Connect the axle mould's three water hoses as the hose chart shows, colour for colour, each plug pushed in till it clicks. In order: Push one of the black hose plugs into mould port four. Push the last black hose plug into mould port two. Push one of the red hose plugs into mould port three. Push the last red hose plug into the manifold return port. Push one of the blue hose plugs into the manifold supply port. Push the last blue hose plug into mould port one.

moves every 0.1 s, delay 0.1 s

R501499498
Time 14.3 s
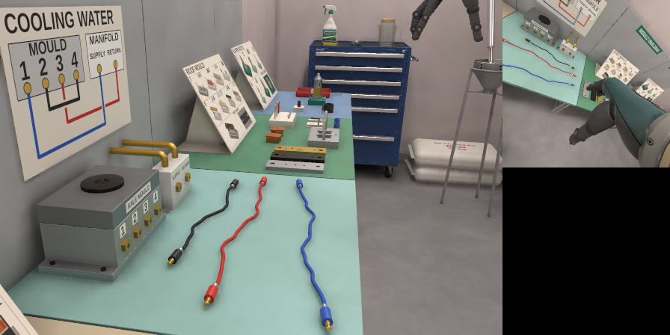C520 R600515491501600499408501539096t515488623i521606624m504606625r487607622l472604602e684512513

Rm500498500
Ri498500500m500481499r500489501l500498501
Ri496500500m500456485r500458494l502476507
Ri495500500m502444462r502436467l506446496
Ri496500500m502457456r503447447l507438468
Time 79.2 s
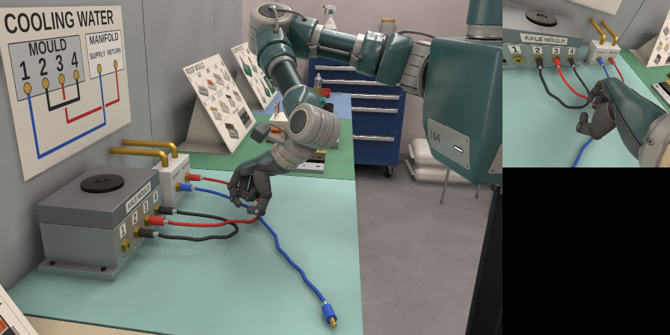C520 R499596448478596481434500575013t518527606i518567607m506544575r490540566l478540559e511514509

R530501454498473501500
R529500454498473501500
R529500455498473501500
R529501454497472501500e497498472
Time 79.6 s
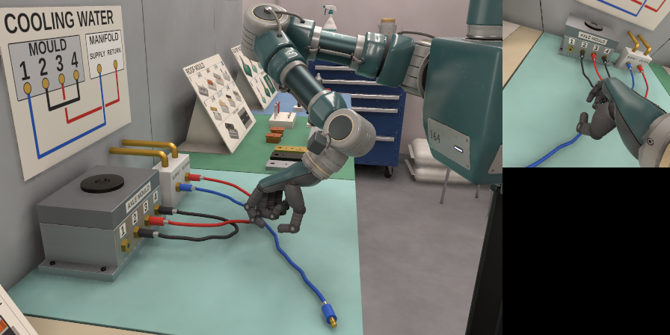C520 R512596428486595471410500544013t518527606i518567607m506544575r490540566l478540559e508514496

R529504454497472500500
R529508455498473500500
R526514459498475500500e495523483
R523519464497477500500e496531488
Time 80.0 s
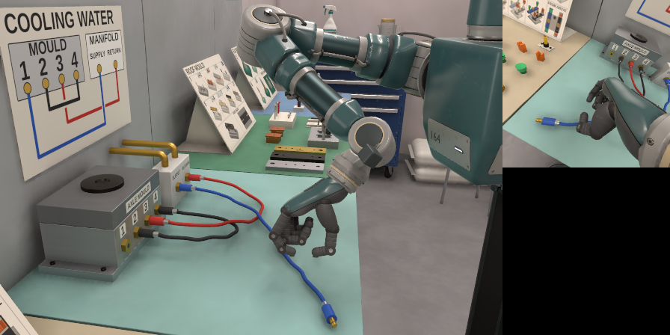C520 R524599409498594465400500506013t518527606i518567607m506544575r490540566l478540559e507515483

R516518474498484500500
R511514483499492500500
R506508492499497500500
hold
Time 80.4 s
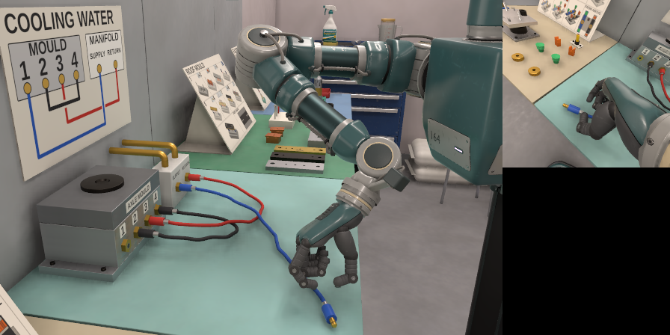C520 R531605399506593463401501486013t518527606i518567607m506544575r490540566l478540559e506524477

R500500500
hold
hold
hold
R501506499500501500500e499508501
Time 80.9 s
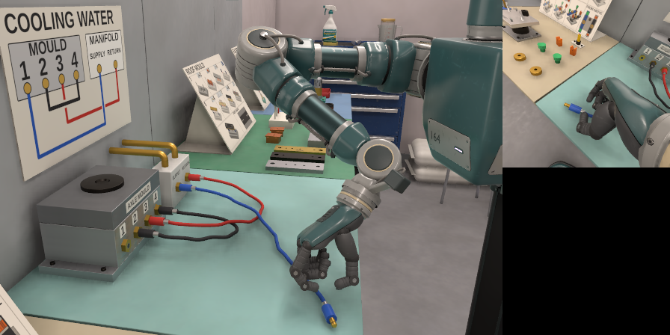C520 R531606399506593463401500485013t518527606i518567607m506544575r490540566l478540559e506525477

R501511499e498519501
R501516499500501500500
R500516499500502500500e501524501
R501515498e500519501
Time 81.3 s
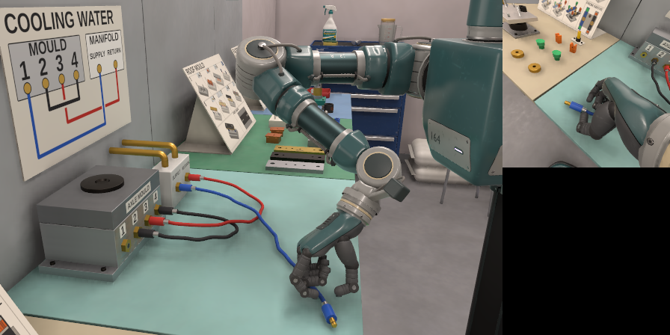C520 R531610399506593463401501486013t518527606i518567607m506544575r490540566l478540559e505531477

R501513498e501514499
hold
R501503499
Rt499500501
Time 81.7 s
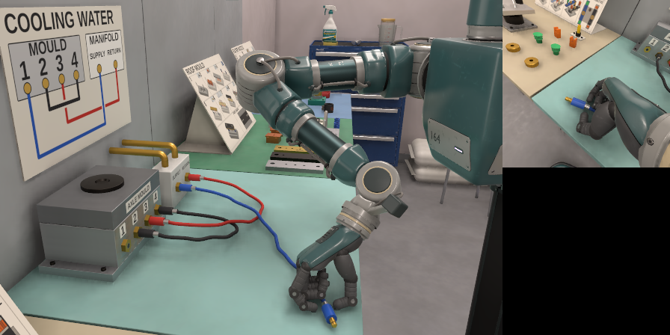C520 R531615398505593462401501488013t518527606i518566607m506544575r490540566l478540559e506537477

R501501500
hold
Rt499500501
Rt499502501i500498501
Rt499505500i500495500
hold
Ri501495500
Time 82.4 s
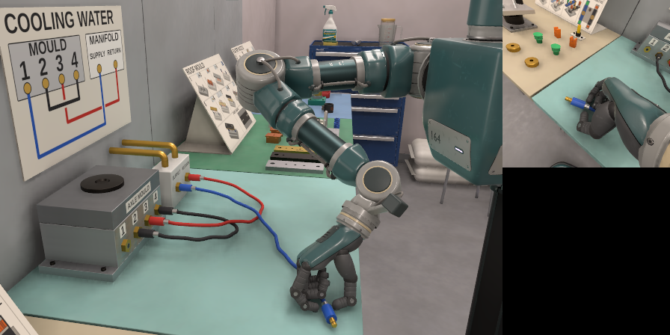C520 R531615399505593462401501488009t518530606i518564608m506544575r490540566l478540559e506536477

Ri501495500
hold
Rt500502500i500495500
Rt500503500i500495500
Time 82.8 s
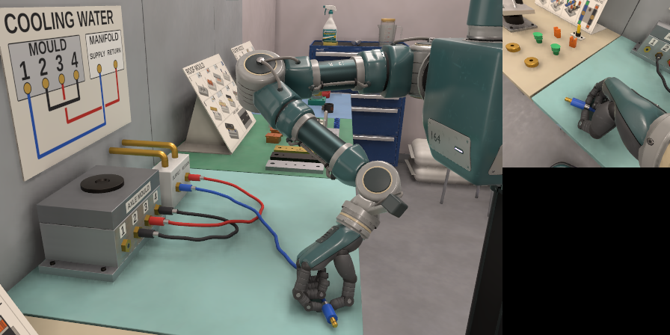C520 R531615399505593462401501488003t518533606i519558608m506544575r490540566l478540559e506537477

Rt500503501
Rt500500499i500499499m500500499
R501501499t500504498i501496497m500500497r500500498l501500499
Rt501507496i502493495r500500497l501500497
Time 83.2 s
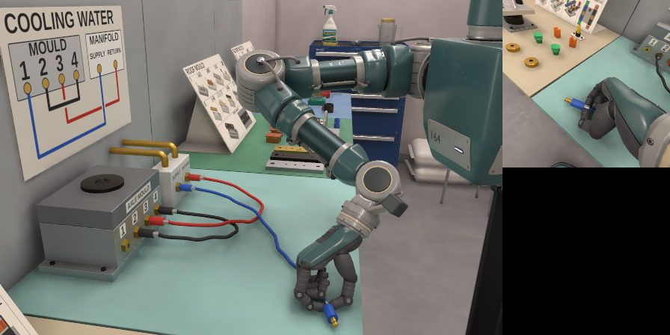C520 R531615399505593462401501488002t518533606i519556608m506544574r490540566l478540559e506536477

Rm500500497
Ri501494497m500500497r500500497
Rt500504499i500496499m500500497r500500497l500500498
Rt500503499i500497499m500500497l500500498
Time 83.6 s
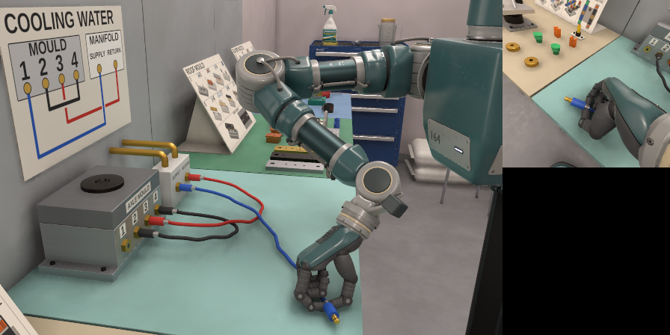C520 R531615398505593463401501488000t518535605i519555606m506544570r490540562l479540556e506537477

Ri500497499m500500497r500500497l500501498
R501499500t500504498i500495498m500500497r500500497l500501498
R499493500500501501500t500506498i501494498m500500497l500501498
R496485501500504501500m500500497r500501498l500501498
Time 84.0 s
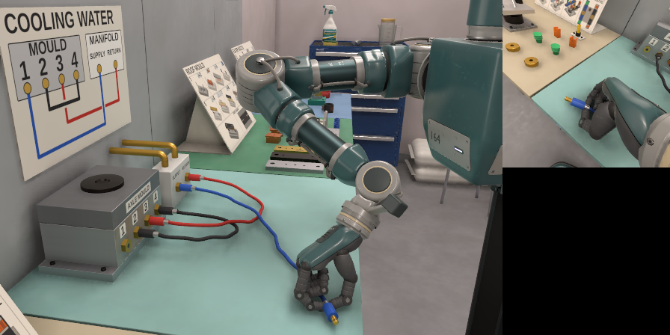C520 R531615399505593463401501488000t518535606i519556607m506544567r490540559l479540554e506536477

R494476502501512500500i501494497m500500497l500501498
R492470503501519500500t501507497i501493497m500501498r500501499
R487469505501524500500t501508496r500501499
R480472508501526500500t501509496i502492496
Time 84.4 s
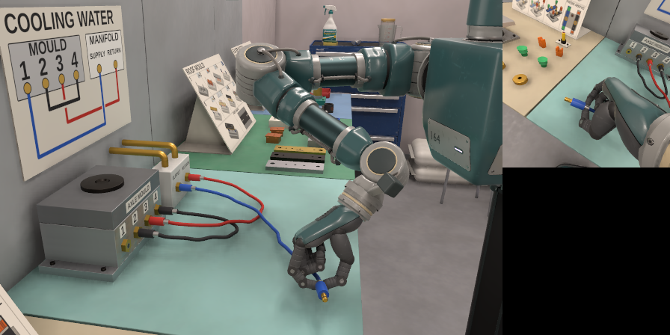C520 R527604400497593463400500508000t517535606i519555608m506545563r490541557l478542551e506533476

R473480511501526500500t501511495i502490495r499501499
R469489512501526500500t501512494i502489494r499501499
R466495513500527500500t501511495i501490495m500500499
R466498514500527500500t501507497i500494497r500501499
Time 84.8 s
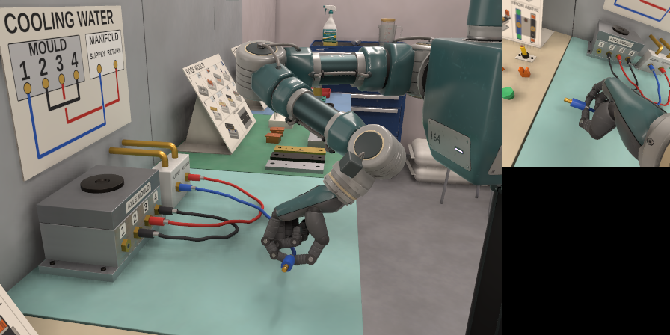C520 R515597405484593468410500544000t517535606i519554608m506545563r490542556l478542551e506531477

R466500514501526500500r500501499
R466500513501526499500i499493496
R466500513501526499500
R466499513501526500500
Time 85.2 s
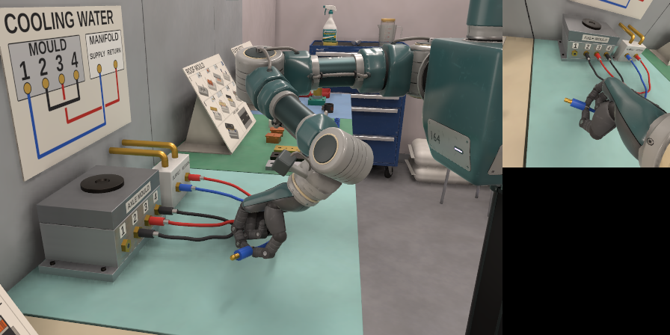C520 R499597411475594477434501575000t517535606i519555608m506545562r490543556l478542551e505533479

R466499513500526500500
R466500513500527500500
R466500514500527500500
R466499513501526500500
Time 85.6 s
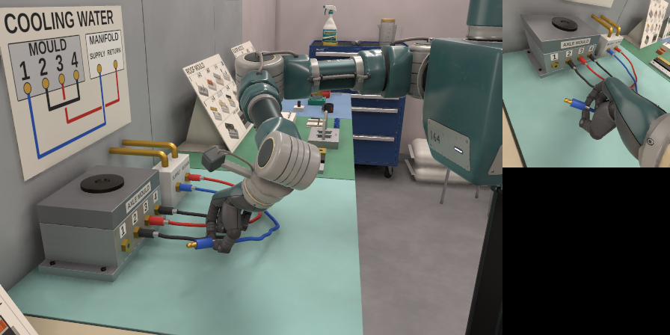C520 R486597417469594487463501593000t517535606i519555608m506545562r490543556l478542551e506535478

R466500513500525499500
R467503512500525499500
R470511511500523500500t502508496
R476518507500519501500t502510495i502491495e502474472
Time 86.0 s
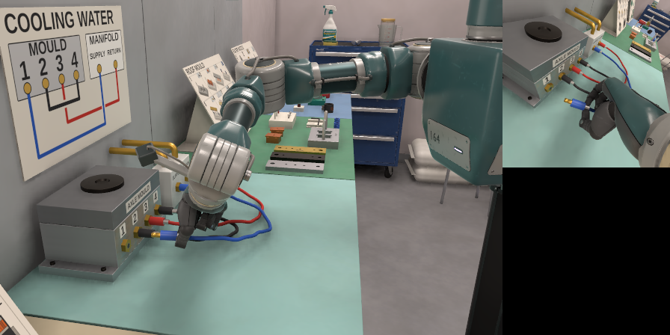C520 R469598424468595501504500600000t517535606i519555608m506545562r490543556l478542551e506538474

R485520504500512501500t502511494i502490494e503471475
R490512502t502512494i502489493
R498511501t502514493i501487492
Rt502509495i501491495
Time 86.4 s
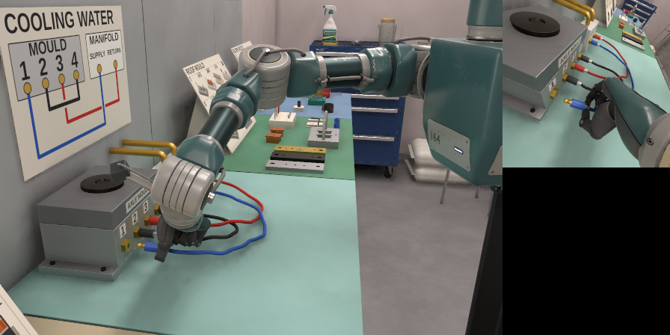C520 R463606425468594506519500598000t517535606i519555608m506545562r490543556l478542551e507532466

Rt502507497i501493497
R502499500
hold
hold
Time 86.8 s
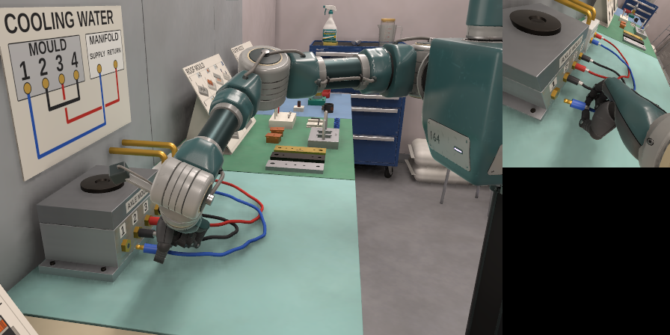C520 R463606426468594506518500598000t517535607i520555608m506545562r490543556l478542551e507533466

hold
R500499499500502498500
R498499500499505496500e501510496
R496498500498508493500
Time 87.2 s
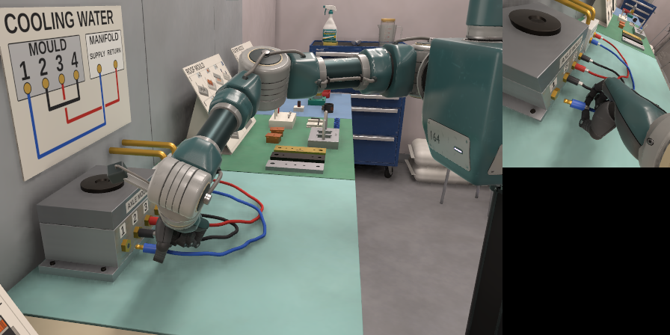C520 R463606426470595506520500598000t517535607i520555608m506545562r490543556l478542551e507533466

R494498501498510492500e503517489
R494498500499509493500e505515487
R496500501500506495500t502508496i501492495e504512487
R494499501500503498500i500493496e504506491
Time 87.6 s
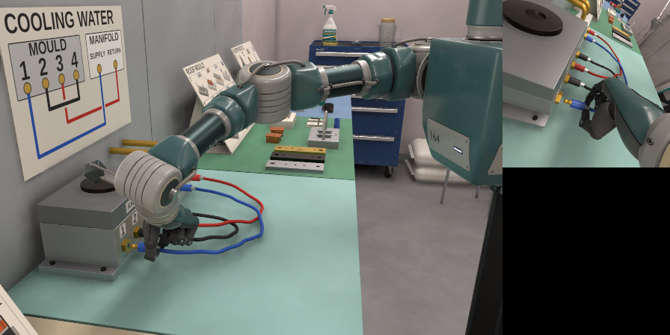C520 R460606426481598507533499594000t517535607i520555608m506545562r490543556l478542551e508539462

R492499502
R491499502
R492499501
R491499502t503509496i502492495
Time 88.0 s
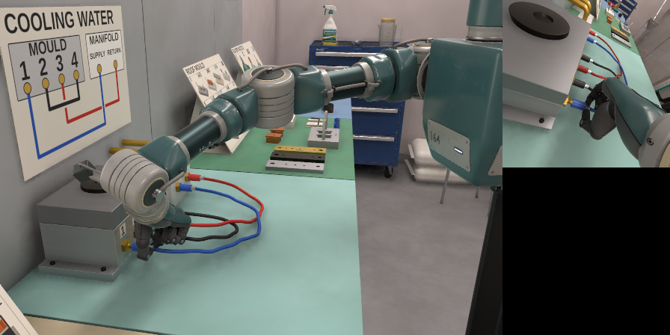C520 R457606426482598507534499594000t516535606i519555608m506545562r490543556l478542551e509540459

R490499503t502510495i502490494
R489499503t503511494i502489493
R488499503t504512494i503487492
R489499504t504513493i502485491
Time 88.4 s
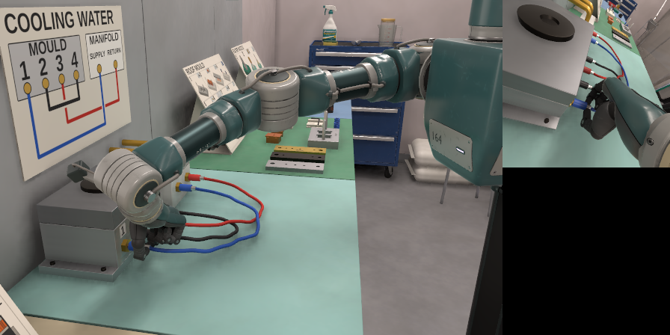C520 R455606427482598508534499594000t516537605i521556609m506545562r490543556l478542551e510541455

Ri501484490
Ri503485491
hold
hold
R498498502
